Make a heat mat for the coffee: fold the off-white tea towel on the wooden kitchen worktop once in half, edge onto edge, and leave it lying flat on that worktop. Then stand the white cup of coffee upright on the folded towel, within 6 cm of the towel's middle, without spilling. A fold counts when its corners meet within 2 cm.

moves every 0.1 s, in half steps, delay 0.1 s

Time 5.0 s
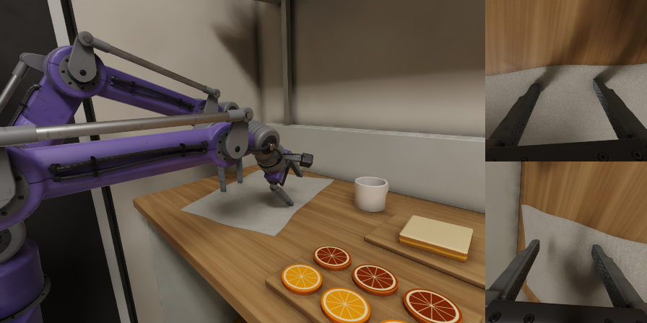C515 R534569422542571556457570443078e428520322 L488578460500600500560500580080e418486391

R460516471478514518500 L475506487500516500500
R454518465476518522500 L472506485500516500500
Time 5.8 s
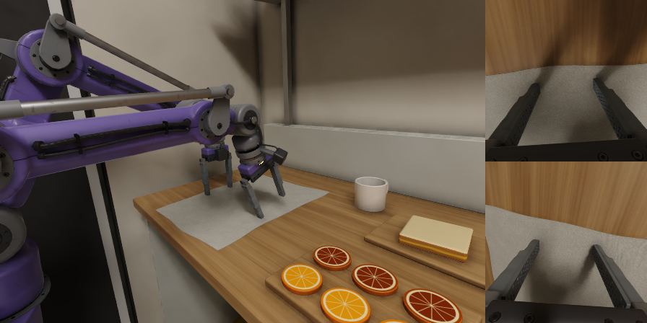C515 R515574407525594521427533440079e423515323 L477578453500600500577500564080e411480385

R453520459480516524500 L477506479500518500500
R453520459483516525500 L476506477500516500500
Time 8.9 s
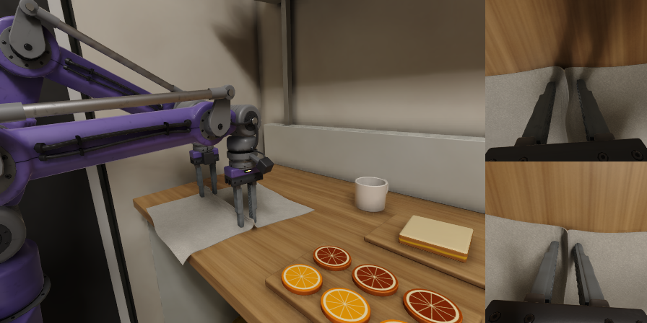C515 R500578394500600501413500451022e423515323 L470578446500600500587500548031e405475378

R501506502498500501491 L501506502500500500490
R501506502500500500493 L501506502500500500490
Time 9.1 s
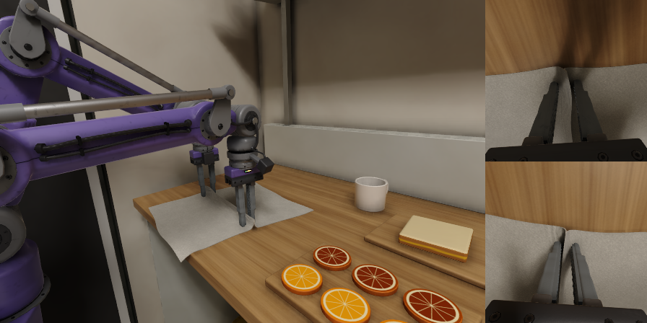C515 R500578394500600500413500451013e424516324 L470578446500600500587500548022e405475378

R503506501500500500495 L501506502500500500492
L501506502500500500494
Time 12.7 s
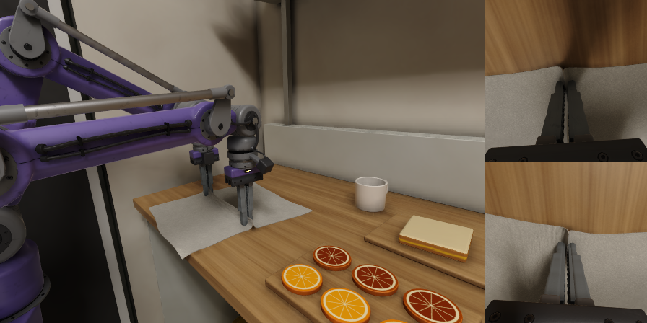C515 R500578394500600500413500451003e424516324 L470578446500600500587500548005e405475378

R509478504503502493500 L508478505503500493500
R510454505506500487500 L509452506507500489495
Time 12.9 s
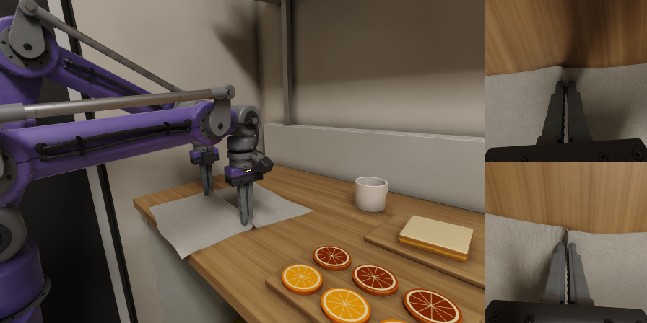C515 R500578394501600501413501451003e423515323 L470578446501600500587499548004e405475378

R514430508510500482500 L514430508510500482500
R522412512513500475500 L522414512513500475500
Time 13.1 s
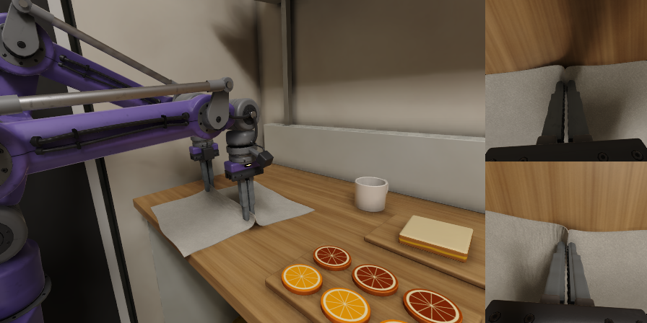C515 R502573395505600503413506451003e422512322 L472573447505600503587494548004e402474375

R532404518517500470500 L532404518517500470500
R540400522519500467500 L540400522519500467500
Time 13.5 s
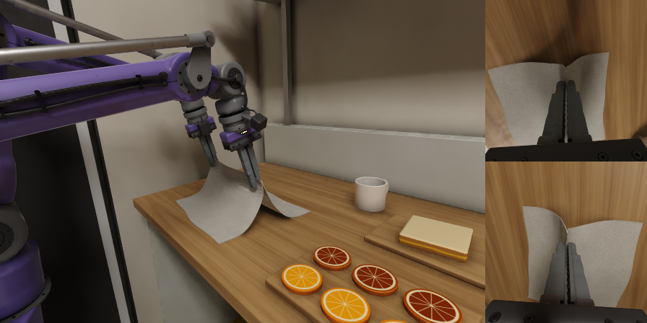C515 R508553398526596514416529454003e417503318 L478552450526596514584471546003e393471367

R551406529520500461500 L551408529520500461500
R561418533522500460500 L559420534522500460500
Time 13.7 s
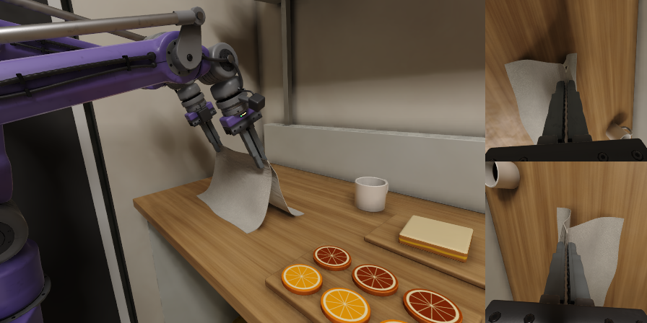C515 R513541401538590522422544457003e415500317 L483541453538590521579456543003e390470364

R569434539524500459500 L567434538524498459500
R577456544523500457500 L577454544524500456500
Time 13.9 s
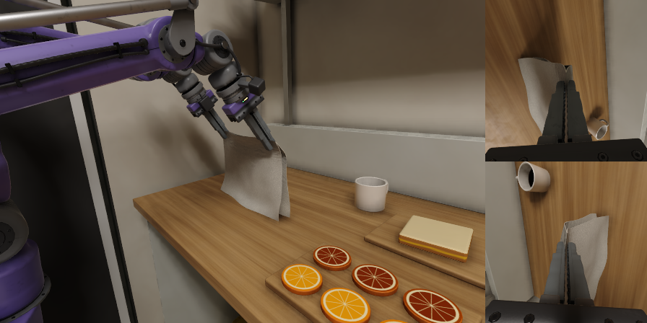C515 R520532405551581529429559461003e414499316 L490532457551581528571442539003e389470362

R580476544523500457500 L581476546523500457500
R568500537519500467500 L567500538518500468500
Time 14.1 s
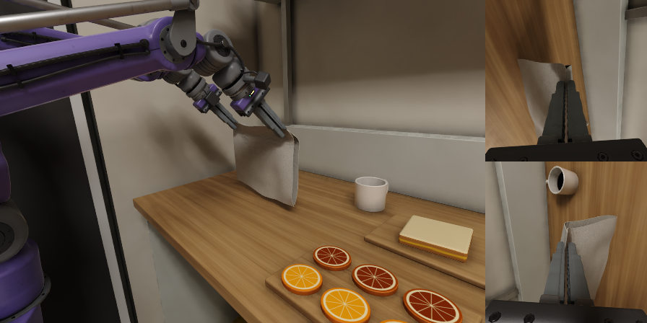C515 R528526409563569535440572466003e415500317 L498526461563569535560428533003e390470363

R549520526512500478500 L546518525512500478500
R513536506502500496500 L513536506502500496500
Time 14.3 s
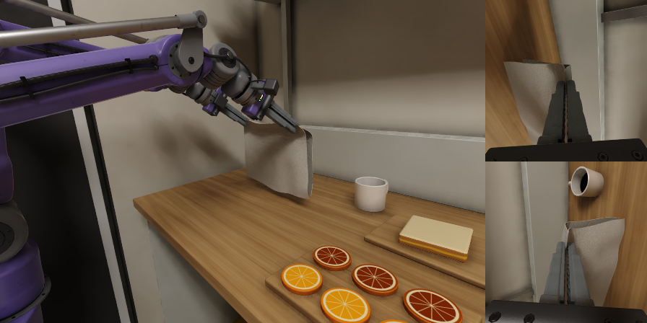C515 R536526414571558540450582472003e417502318 L506526466571558540550418528003e392471366

R478548488493500511500 L478548488493500511500
R449556471488500519500 L449556471489500521500
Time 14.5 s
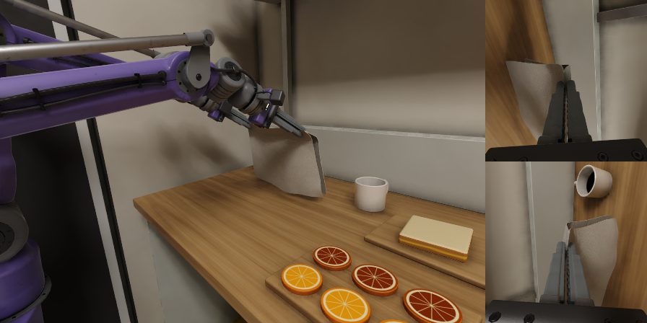C515 R538530415573555541452583473003e417503318 L508530467573555541548417527003e394471367

R431560461488500522500 L431560461489500524500
R424562458490500518500 L424560458490500518500
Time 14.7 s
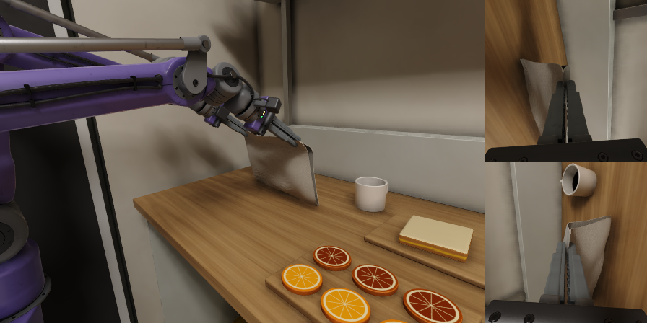C515 R533536412569562538446579470003e415499316 L503536464569562538554421530003e393471366

R427562459495500510500 L425560460495500510500
R431560461 L429562462
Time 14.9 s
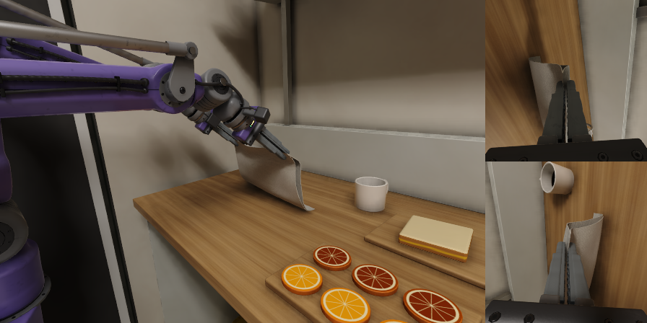C515 R524543407564568536441574467003e411492311 L495543460564568536559426533003e390470363

R432560463 L432560463
R434558463 L434558463498500501500
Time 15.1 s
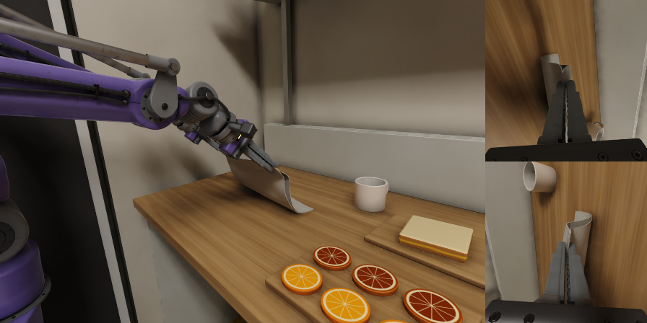C515 R517549403563569536440573467003e407487307 L487549455563569536560427533003e386470359

R437558464 L435558465
R438556466 L438558466
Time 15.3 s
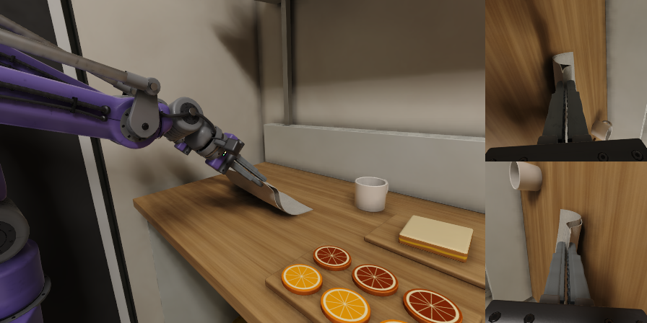C515 R509556399563569536440573466003e403484303 L479556451563569535560427533003e384470356

R442554468 L442554468
R445548469 L446546470
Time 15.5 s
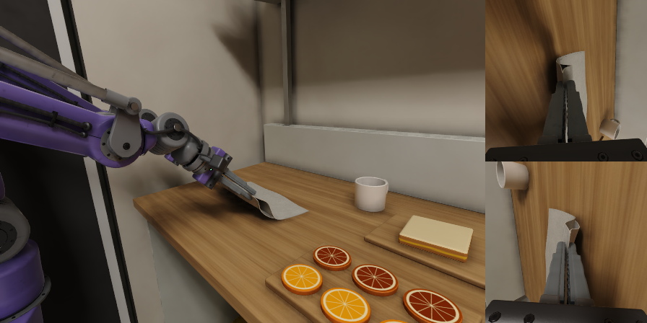C515 R502562395563569536440573466003e400481301 L472562447564569535560427533003e382470353

R449540471 L449540471
R456530476 L456532476
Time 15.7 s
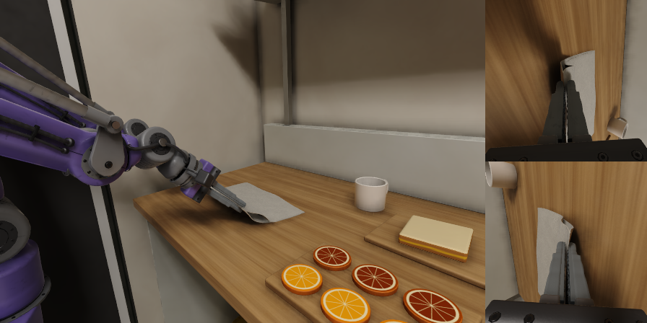C515 R496568392563569536440573466003e398480299 L466568444564569535560427533003e381470352

R465520482 L465522482
R478514488 L475512487
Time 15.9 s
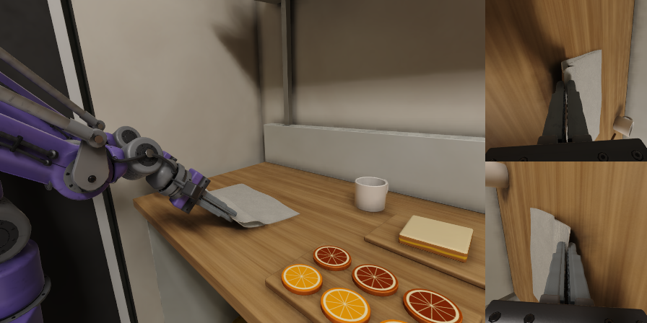C515 R491571389563569536440573466003e397479298 L461571441563569535560427533003e380470350

R486508492 L486506492
R492504495 L493504497
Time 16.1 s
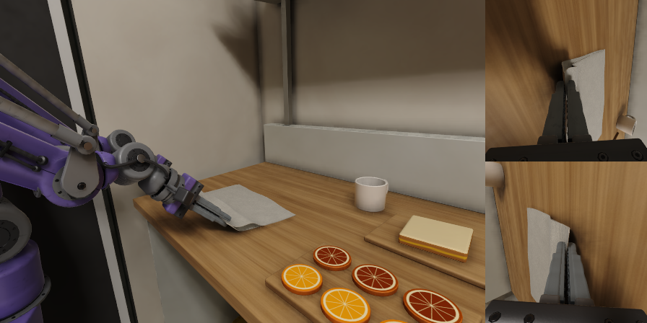C515 R488573387563569536440573466003e396478297 L458573439563569535560428534003e380470349

R499500498498500501500 L497502499
hold
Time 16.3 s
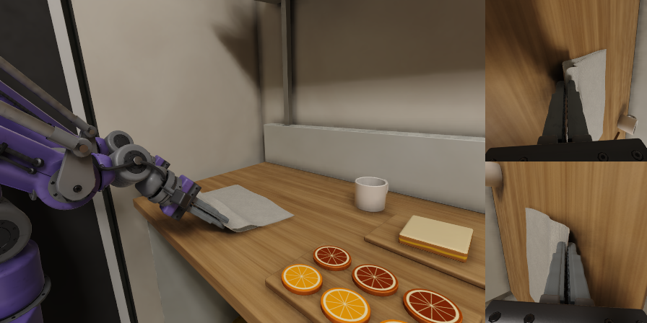C515 R487573387563569536440572466003e395478297 L457573439563569535560428534003e379470349

hold
R500500500500500500529 L500500500500500500529
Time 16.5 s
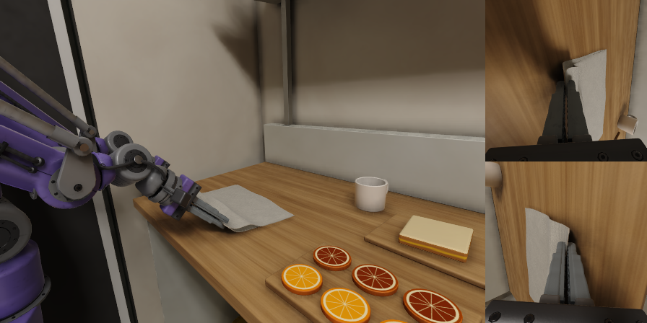C515 R487573387563569535440572466003e395478297 L457573439563569535560428534003e379470349

hold
hold
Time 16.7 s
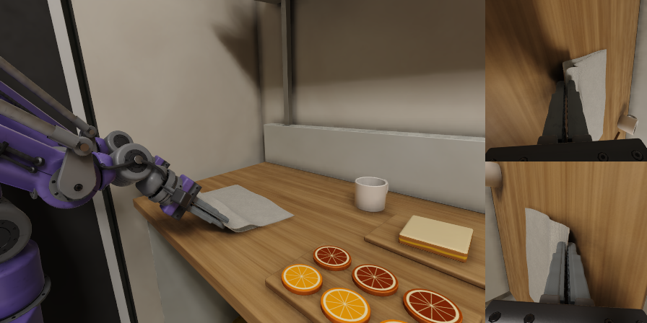C515 R487573387563569535440572466003e395478297 L457573439563569535560428534008e379470349

hold
hold
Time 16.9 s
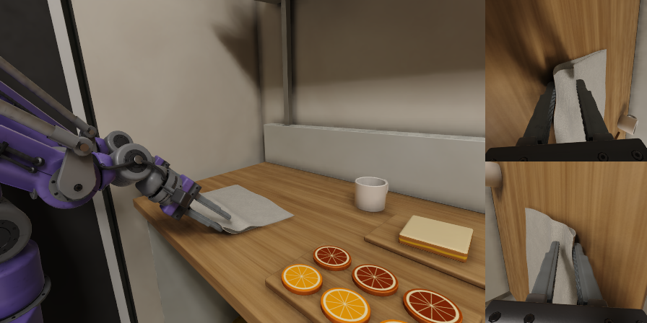C515 R487573387563569535440572466027e395478297 L457573439563569535560428534032e379470349

hold
hold
R500498496 L494496501499500503500
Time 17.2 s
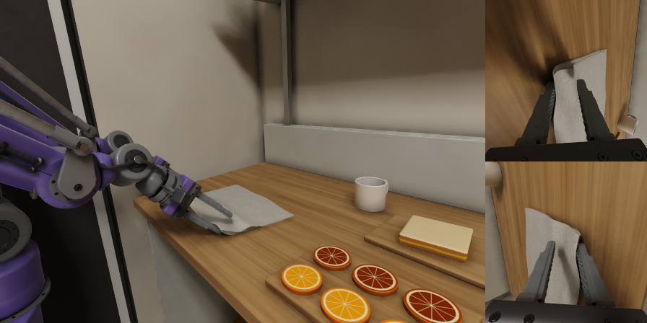C515 R487573387563569535440572466032e395478297 L457573439563569535560428534032e379470349

R499496491 L489492505
R497492488499500503500 L481486507498500504500
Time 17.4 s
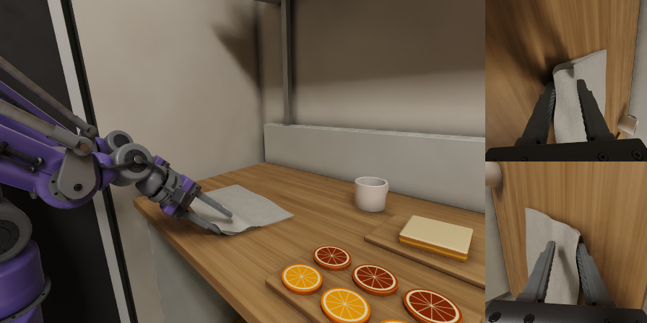C515 R487573386563569535440572466032e395478296 L457573439563570535561428534032e379470348

R497488483 L474478512496500505500
R495484477498500504500 L473468517494498509500
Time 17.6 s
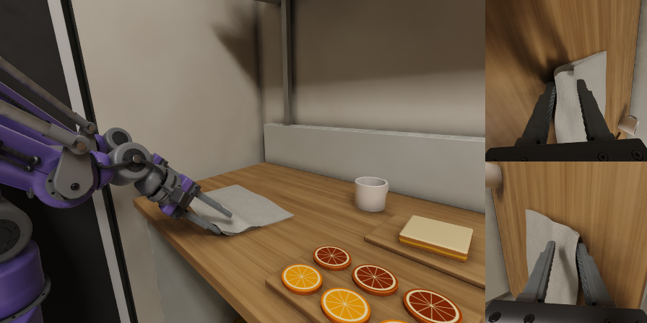C515 R487572385562570535439571466032e395477295 L455571440562571534562429534032e378471346

R497480473497500507500 L477460519491498513540
R499476472495500508500 L499452513487494513540
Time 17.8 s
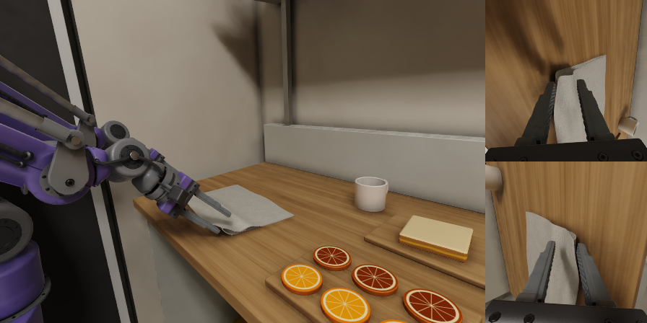C515 R487570383561571534438570465032e393476293 L452568442559573533564432536032e377471343

R502472470493500511500 L526448500482490509540
R505468466492500514500 L559448484479484501534
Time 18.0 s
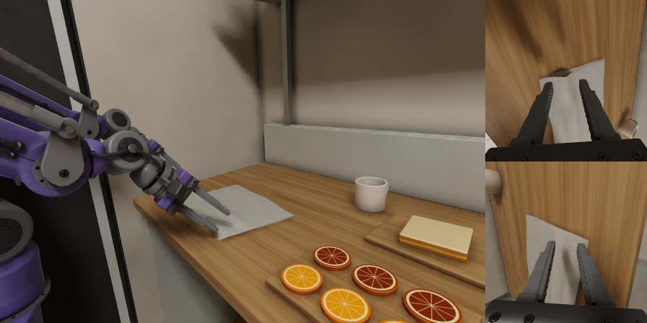C515 R486568379559573533436568464032e391475290 L451563443555578530566437541046e377472341

R504466462492500517540 L583448471478478495500
R502464454488500519540 L599452462476476492500
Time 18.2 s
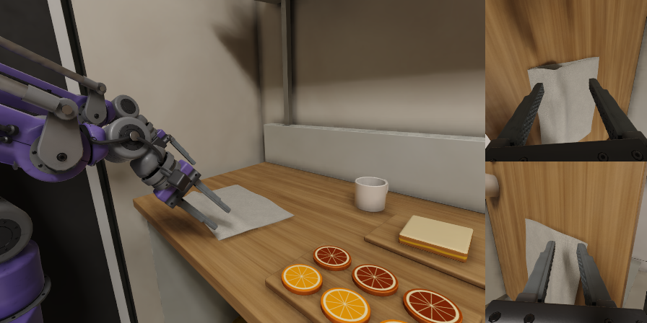C515 R487564376555578531432563462032e390474287 L457557442552581527565442549072e375472342

R498460444488500519540 L608458458475474490500
R496460437488500519530 L614466456474472488500
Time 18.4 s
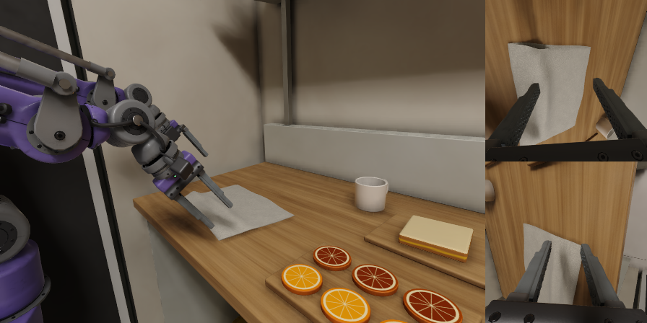C515 R487560371549583528428556459050e388473285 L468551438552582524558445560080e374471344

R491460430488500522500 L619472453473472486500
R490460428488502522500 L621478452473470486500
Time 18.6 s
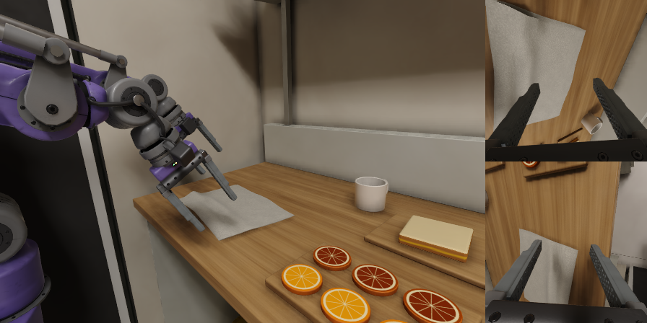C515 R487556364543587524424549457079e386472282 L480547433553582522549450571080e375470349

R492460427488502519500 L623484451473470486500
R491464425490500518500 L625484450471470488500
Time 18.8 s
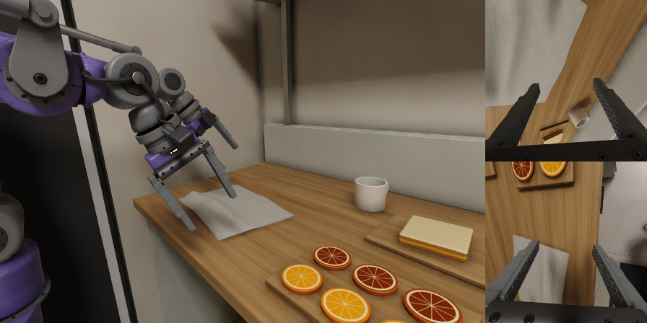C515 R485551356535592520420540455080e384471280 L494545428554582520538455581080e379469355

R493468424492500517500 L623484451471470488500
R493472422493500511500 L624482453473470486500
